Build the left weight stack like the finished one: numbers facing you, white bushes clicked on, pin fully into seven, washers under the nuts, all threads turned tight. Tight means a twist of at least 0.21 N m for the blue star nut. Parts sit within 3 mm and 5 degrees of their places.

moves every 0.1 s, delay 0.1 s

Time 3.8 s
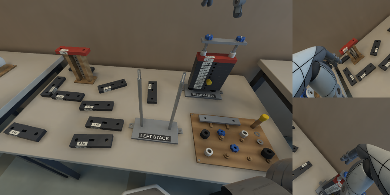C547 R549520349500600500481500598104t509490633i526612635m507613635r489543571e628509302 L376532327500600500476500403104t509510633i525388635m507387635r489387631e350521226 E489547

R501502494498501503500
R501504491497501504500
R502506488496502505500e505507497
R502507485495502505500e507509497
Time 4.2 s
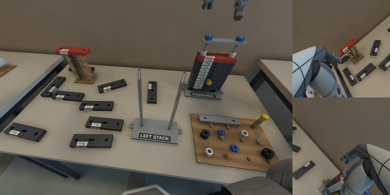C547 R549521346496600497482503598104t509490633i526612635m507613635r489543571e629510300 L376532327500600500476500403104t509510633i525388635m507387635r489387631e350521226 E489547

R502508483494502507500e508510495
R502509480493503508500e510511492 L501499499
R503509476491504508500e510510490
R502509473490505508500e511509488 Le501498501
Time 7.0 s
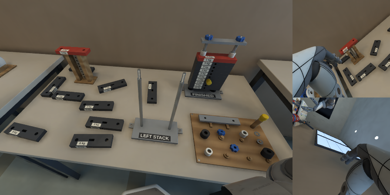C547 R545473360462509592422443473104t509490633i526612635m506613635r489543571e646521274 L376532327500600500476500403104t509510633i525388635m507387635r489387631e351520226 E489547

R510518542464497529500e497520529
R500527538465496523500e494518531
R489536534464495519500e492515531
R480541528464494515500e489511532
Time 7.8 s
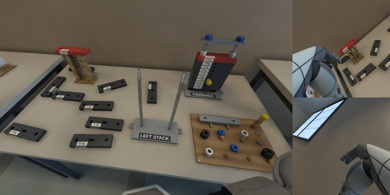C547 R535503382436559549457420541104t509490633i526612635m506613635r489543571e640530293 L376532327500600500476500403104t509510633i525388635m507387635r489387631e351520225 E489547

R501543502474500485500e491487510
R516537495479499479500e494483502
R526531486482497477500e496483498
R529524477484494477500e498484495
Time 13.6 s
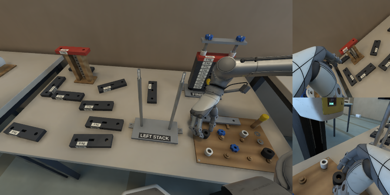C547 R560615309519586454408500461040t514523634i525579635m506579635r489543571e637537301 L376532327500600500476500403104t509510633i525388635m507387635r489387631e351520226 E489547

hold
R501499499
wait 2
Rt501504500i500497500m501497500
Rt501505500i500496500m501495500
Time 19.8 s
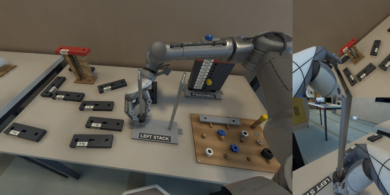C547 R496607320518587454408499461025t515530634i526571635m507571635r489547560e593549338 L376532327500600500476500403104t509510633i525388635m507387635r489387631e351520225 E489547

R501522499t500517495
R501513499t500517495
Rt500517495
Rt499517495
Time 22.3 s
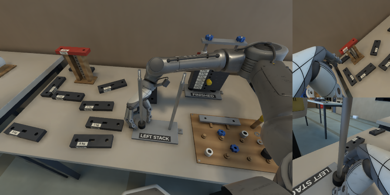C547 R496617320518587455408499461046t513520634i526582636m507582635r489543571e593554338 L376532327500600500476500403104t509510633i525388635m507387635r489387631e351520225 E489547

R501474499500502500500
R501466500500505500500
R502456500501508500500e510470495
R502448499501511500500
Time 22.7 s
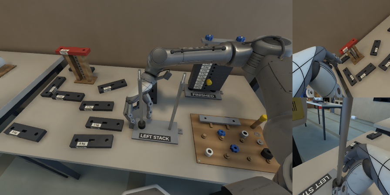C547 R497606320516587454406499465046t513520634i526582636m507582635r489543571e595549338 L376532326500600500476500403104t509510633i525388635m506387635r489387631e351520225 E489547

R502443499501513501500
R502442499500514501500
R503442499500515501500e518464484
R503442499501516500500e517462482
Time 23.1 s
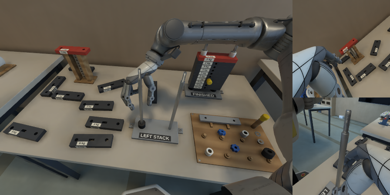C547 R496583321507588454402499482046t513520634i526582636m507582635r489543571e602533333 L376531327501600500476500403104t509510633i525388635m507387635r489387631e351520226 E489547

R502442499501518500500e516463480
R504443499501518500500e517466477
R506443500501519501500e517468475
R514447502501519501500e522472470
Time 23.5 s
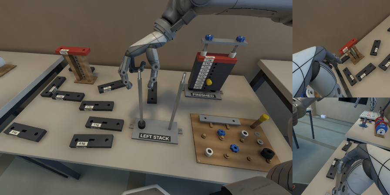C547 R497559321496589455400499507046t513520634i526582636m507582635r489543571e610518324 L376532327500600500476500403104t509510633i525388635m507387635r489387631e351520225 E489547

R525453504501520500500
R536464506501520500500
R544476508502519500500
R549488510502519499500
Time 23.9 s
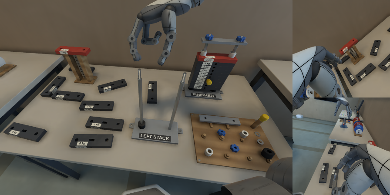C547 R505540323483590460406498535046t513520634i526582636m507582635r489543571e621508309 L376532327501600500476500403104t509510633i525388635m507387635r489387631e351520226 E489547

R550495510501519499500
R549498510501519499500
R548500510501519499500
R548500509502520499500
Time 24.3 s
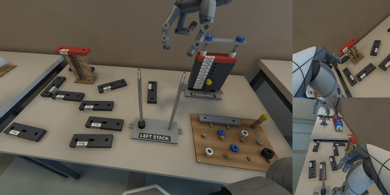C547 R525537327473591468420497559046t513520634i526582636m507582635r489543571e636510290 L376532327501600500476500403104t509510633i525388635m507387635r489387631e350520226 E489547

R547500509502520498500
R546500509501519498500
R545500509501519498500
R535500507501515498500
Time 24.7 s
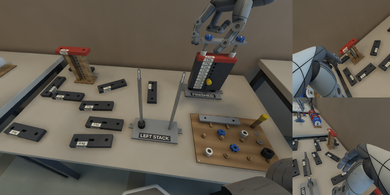C547 R544537332466592478440497580046t513520634i526582636m507582635r489543571e644514270 L376532327500600500476500403104t509510633i525388635m507387635r489387631e350520226 E489547

R518499503501508499500
L500499499
hold
hold
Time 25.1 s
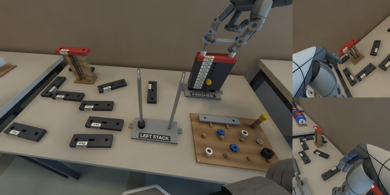C547 R553537335464592484452496588046t513520634i526582636m507582635r489543571e646516262 L376532327500600500476500403104t509510633i525388635m507387635r489387631e350520226 E489547

R518499502500508499500
R537499506501516499500
R546499507501519499500e505508470
R545500508501519498500e504508475
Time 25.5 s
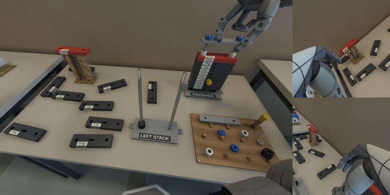C547 R560537336464592488461496592046t513520634i526582636m507582635r489543571e647516256 L376532327500600500476500403104t509510633i525388635m507387635r489387631e351520226 E489547

R544500509501520498500
R544500510501520498500
R545499509500520498500
R545499509500520498500
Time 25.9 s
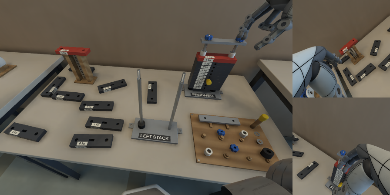C547 R581537341464593501492496600046t513520634i526582636m507582635r489543571e648519244 L376532327500600500476500403104t509510633i525388635m507387635r489387631e350520226 E489547

R545499509501520497500
R546500509500520497500e499501489
R546500509500520498500e499501492
R546500510500520498500e499499494
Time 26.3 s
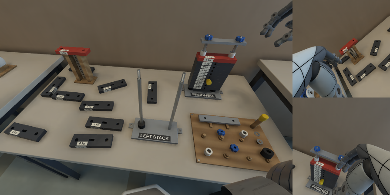C547 R599537346468594510520496598046t513520634i526582636m507582635r489543571e648519238 L376532327500600500476500403104t509510633i525388635m507387635r489387631e350520226 E489547

R547499510500521497500e499496496
R547499510500521497500e499496499
R547499510500520498500e499496502
R548500511500520498500e499496505
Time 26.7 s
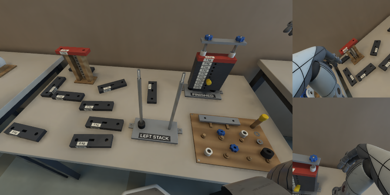C547 R619537351474595519547495588046t513520634i526582636m507582635r489543571e647518237 L376532327500600500476500403104t509510633i525388635m507387635r489387631e350520226 E489547

R550500511500520498500e499495508
R551500512499520498500e500496512
R553499512499520498500e500496515
R554499513499520498500e501497518
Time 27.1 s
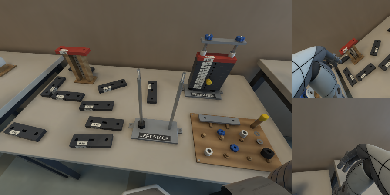C547 R640537356482595523570496572046t513520634i526582636m507582635r489543571e647516241 L376532327500600500476500403104t509510633i525388635m507387635r489387631e350520226 E489547

R555500513499520497500e501498521
R555500513499519497500
R555500513500518498500
R555499513500517498500
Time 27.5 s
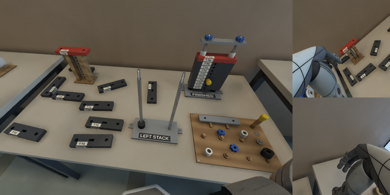C547 R663537361491596525586495550046t513520634i526582636m507582635r489543571e647516250 L376532327500600500476500403104t509510633i525388635m507387635r489387631e350520226 E489547

R555500513499516498500
R555500514499515498500
R552499513500513498500
R547499512500512498500
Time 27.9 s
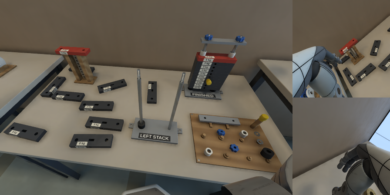C547 R686537367497597525595495531046t513520634i526582636m507582635r489543571e646517263 L376532327500600500476500403104t509510633i525388635m507387635r489387631e350520226 E489547

R537499509500509499500
R525500506500506499500
R513499502
hold
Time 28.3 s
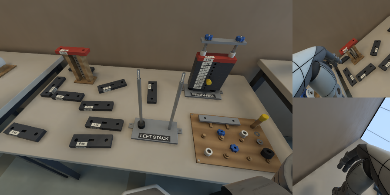C547 R700537370500597525598495521046t513520634i526582636m507582635r489543571e645519271 L376532327500600500476500403104t509510633i525388635m506387635r489387631e350520226 E489547

hold
R499499499
hold
hold
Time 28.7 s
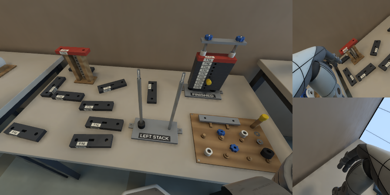C547 R701537370501597525598494520046t513520634i526582636m507582635r489543571e645519272 L376532327500600500476500403104t509510633i525388635m507387635r489387631e350520226 E489547

hold
R498498499
hold
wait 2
R500497499 L499497499
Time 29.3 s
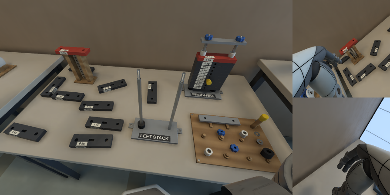C547 R700537371501597525598494520046t513520634i526582636m507582635r489543571e645519272 L376532327500600500476500403104t509510633i525388635m507387635r489387631e350520226 E489547

R500490499e499491502 L499491499e500491502
R499481499e500482502 L500482498e500482501
R499474498e500477502 L500476498e500477502
R500474497e499478503 L499475498e500478503
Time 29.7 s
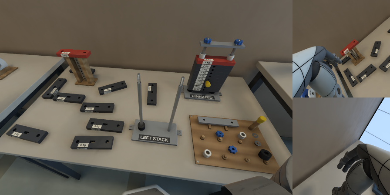C547 R700537371501597525598494520046t513520634i526582636m507582635r489543571e645520272 L376531327500600500476500403104t509510633i525388635m507387635r489387631e350521226 E489547

R500475499e499479503 L499477499e500480504
R499481500e500480501 L499483499e500481501
Re500487500 L499491499e500487500
hold
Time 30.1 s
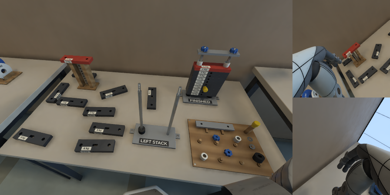C547 R701537371501597525598494520046t513520634i526582636m507582635r489543571e645520272 L375531327500600500476500403104t509510633i525388635m507387635r489387631e350521226 E489547

hold
hold
hold
hold
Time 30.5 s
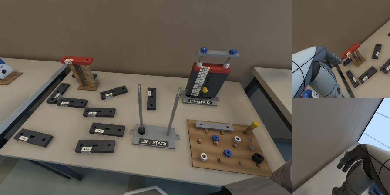C547 R701537371501597525598494520046t513520634i526582636m507582635r489543571e645519272 L375532327500600500476500403104t509510633i525388635m507387635r489387631e350520226 E489547

B500504499
B499511496
R498497498 B498519493
B497527490
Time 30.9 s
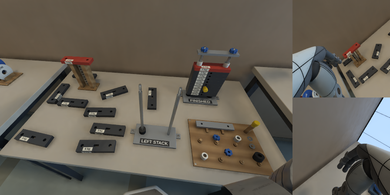C547 R700538371501597525598494520046t513520634i526582636m507582635r489543571e645518273 L375531327500600500476500403104t509510633i525388635m507387635r489387631e350520225 E489547

B497536488
B496544485
B496550483
B495556481
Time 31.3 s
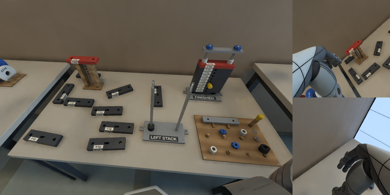C547 R700537370501597525598494520046t513520634i526582636m507582635r489543571e645518272 L375532327500600500476500403104t509510633i525388635m507387635r489387631e350520225 E489547

B495562479
B494566477
B495569476
B494572476
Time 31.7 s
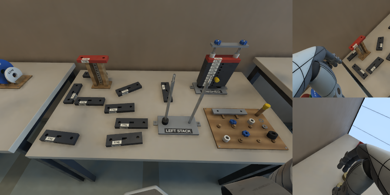C547 R700537371501597525598494520046t513520634i526582636m507582635r489543571e645518272 L375532327500600500476500403104t509510633i525388635m507387635r489387631e350520226 E489547

B494574475
B494574474
B495573475
B494572475
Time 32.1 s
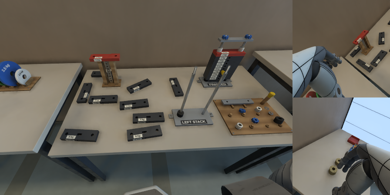C547 R700537371501597525598494520046t513520634i526582636m507582635r489543571e648519275 L375531327500600500476500403104t509510633i525388635m507387635r489387631e354520226 E489547

B494569477
B495565477
B495560479
B495555481
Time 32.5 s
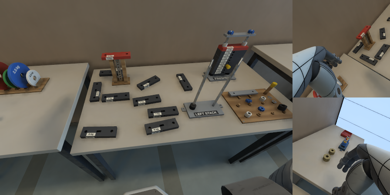C547 R701536371501597525598494520046t513520634i526582636m507582635r489543571e646519272 L376532327500600500476500403104t509510633i525388635m507387635r489387631e351520226 E489547

B496549484
B497542486
B497534488
B497526491
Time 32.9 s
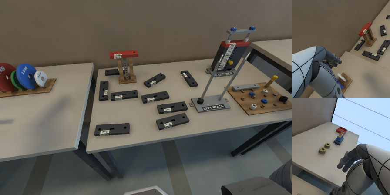C547 R701536371501597525598494520046t513520634i526582636m507582635r489543571e646519272 L376532327501600500476500403104t509510633i525388635m506387635r489387631e351520226 E489547

B498518494
B499509497
hold
hold
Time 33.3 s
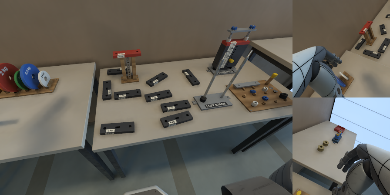C547 R701536371501597525598494520046t513520634i526582636m507582635r489543571e646519272 L376532327501600500476500403104t509510633i525388635m506387635r489387631e351520226 E489547

E497499
E480492
E450479
E414465
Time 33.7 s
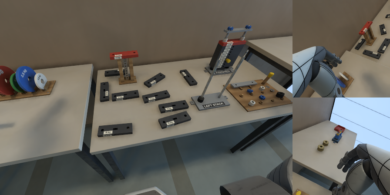C546 R691537383499597525596494526046t513520634i526582636m507582635r489543571e642519281 L369532318500600500482500402104t509510633i525388635m506387635r489387631e351520215 E485546

E385453
E371447
E374448
E394456
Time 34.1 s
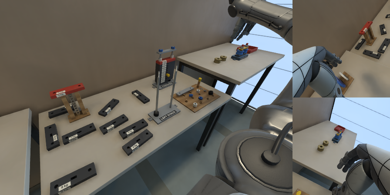C536 R609541446489597523577494564046t513520634i526582636m507582635r489543571e607523333 L344536253500600500525500403104t509510633i525388635m507387635r489387631e370524152 E461535

E428470
hold
hold
hold
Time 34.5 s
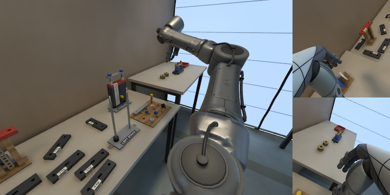C528 R536544468482597518553494584046t513520634i526582636m507582635r489543571e569526360 L344539203500600500553500415104t509510633i525388635m507387635r489387631e400527115 E443528

hold
hold
hold
R501507498
R501518499
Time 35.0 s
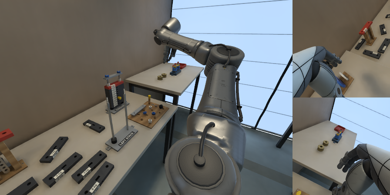C528 R535545468482597518553494585046t513520634i526582636m507582635r489543571e569526360 L344539202500600500554500416104t509510633i525388635m507387635r489387631e400527114 E442528

R502531499
R501540499
R501547499
R502550499
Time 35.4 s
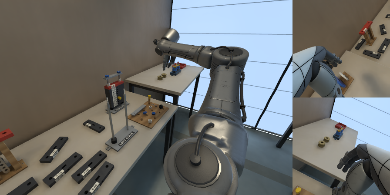C528 R535559468482597518553494585046t513520634i526582636m507582635r489543571e572527359 L344539202500600500554500416104t509510633i525388635m507387635r489387631e400527114 E442528

R502553499
R502552499
R501552499
R501552499
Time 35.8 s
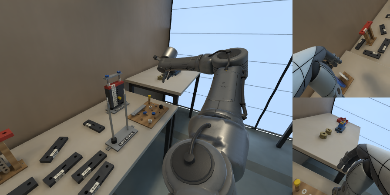C528 R536584469482597518553494585046t513520634i526582636m507582635r489543571e574528358 L344539202500600500554500416104t509510633i525388635m507387635r489387631e400527114 E442528

R501552499
R502552499
R502552499
R502552499
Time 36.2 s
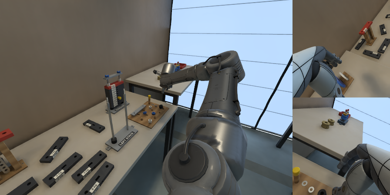C528 R536604469482597518553494585046t513520634i526582636m507582635r489543571e572531360 L344539202500600500554500416104t509510633i525388635m507387635r489387631e400527114 E442528

R501548500
R501543500
R501532499
R501521498e491507506
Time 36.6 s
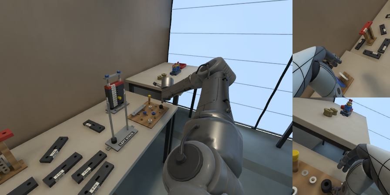C528 R537625469482597518553494585046t513520634i526582636m507582635r489543571e567539365 L344539202500600500554500416104t509510633i525388635m507387635r489387631e400527114 E442528

R501510499
hold
hold
hold
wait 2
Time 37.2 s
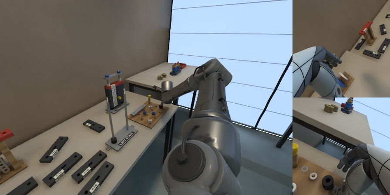C528 R537628469482597518553494585046t513520634i526582636m507582635r489543571e566539366 L344539202500600500554500416104t509510633i525388635m507387635r489387631e400527114 E442528

R500498498
hold
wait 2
R495503501t501503500i500497500m500497500
R491508503499501499500t500505499m500498499r500500499
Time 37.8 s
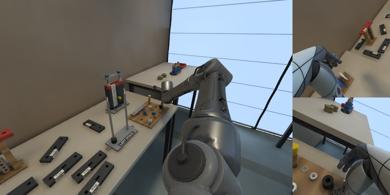C528 R537628469482597518553494585046t513520634i526582636m507582635r489543571e566539366 L344539202500600500554500416104t509510633i525388635m507387635r489387631e400527114 E442528

R488514504t500501500i500499500m500499500r500501500
R490517504500500499500t500502500i500498500m500499500r500501500
R494518502t500508499i499495499m500496499r500500498
R499514500t500501500i500499500m500500501r500499500
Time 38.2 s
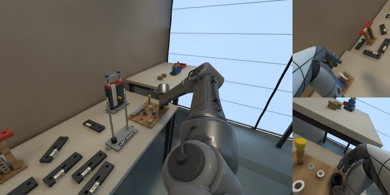C528 R532634471484597517553494585039t514523634i526578636m507579635r489544571e561543369 L344539202500600500554500416104t509510633i525388635m507387635r489387631e400527114 E442528

R501507499t500498500i500502500m500500501
hold
Ri500501500
hold
Rt500501500i500498500m500498499
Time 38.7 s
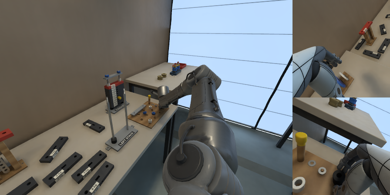C528 R532638471484597517553494585039t514523634i526579635m507578636r489543571e559546370 L344539202500600500554500416104t509510633i525388635m507387635r489387631e400527114 E442528

Rt501504501i500495500m500494500
Rm500495500
Rt501504500i500495500m500495500
Rt501505500i500495500m500495500
Rt501505500i500495500m500495500
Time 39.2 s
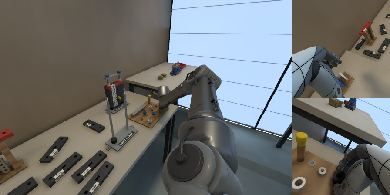C528 R532638471484597517553494585030t515527634i526573635m507573635r489543571e559546370 L344539202500600500554500416104t509510633i525388635m507387635r489387631e400527114 E442528

Rt500501500i500499500m500499500
Rt501508498i499497499m500497498r500501499
Rt501515496i499494498m500494497r500500497
Rt502518495i499492498m499492497r500500497
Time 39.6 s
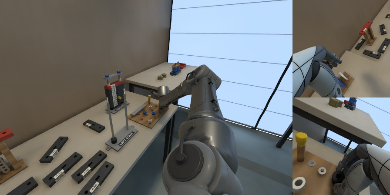C528 R532637471484597517553494585027t515528635i526571636m507571636r489543571e559546370 L344539202500600500554500416104t509510633i525388635m506387635r489387631e400527114 E442528

R500497499t501517495r500500497
R500490499t501518495i499490497m500491497r500500497
R499483497t501517495r500500497
R493476491500497500500t501517495m500492497r500500497
